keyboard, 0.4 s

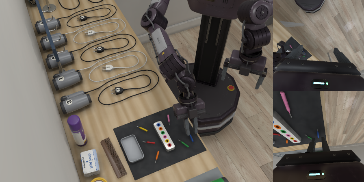R 169 1023 600, 13 86 -49, 97 0 26, 21. L 338 842 696, 0 100 0, 92 0 -38, 110. Camera 1064, -3 79 62, 100 4 0

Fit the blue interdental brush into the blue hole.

R> a1 f10 s2
